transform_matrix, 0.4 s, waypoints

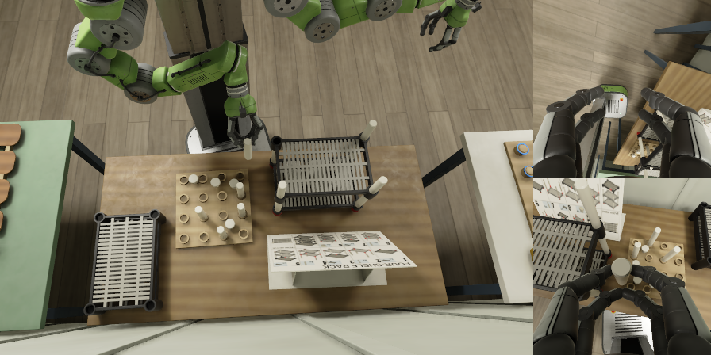R 303 36 297, 61 -3 -79, -3 -100 1, 18, tips 19 -17 145, 18 17 145, -18 5 143, -18 -5 143. L 123 738 340, 0 -18 -98, 100 3 0, 51, tips 18 34 147, 18 -34 147, -18 -34 147, -18 33 147. Base. Camera 764 -48 1266, -32 11 -94, 27 96 2
right matrix: 0.789 -0.032 0.613 0.303 -0.020 -0.999 -0.027 0.036 0.614 0.009 -0.789 0.297; gripper: 0.018; thumb: 0.019 -0.017 0.145; index: 0.018 0.017 0.145; middle: -0.018 0.005 0.143; ring: -0.018 -0.005 0.143
left matrix: -0.031 1.000 0.003 0.123 0.984 0.031 -0.177 0.738 -0.177 -0.003 -0.984 0.340; gripper: 0.051; thumb: 0.018 0.034 0.147; index: 0.018 -0.034 0.147; middle: -0.018 -0.034 0.147; ring: -0.018 0.033 0.147
base: 0.000 0.000 0.000

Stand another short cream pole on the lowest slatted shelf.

right matrix: 0.793 0.069 0.606 0.282 0.055 -0.998 0.041 0.122 0.607 0.001 -0.794 0.325; gripper: 0.003; thumb: 0.018 0.005 0.135; index: 0.018 -0.016 0.128; middle: -0.018 -0.019 0.129; ring: -0.018 0.019 0.129
left matrix: -0.031 1.000 0.004 0.123 0.984 0.031 -0.178 0.738 -0.178 -0.002 -0.984 0.340; ring: -0.018 0.034 0.147
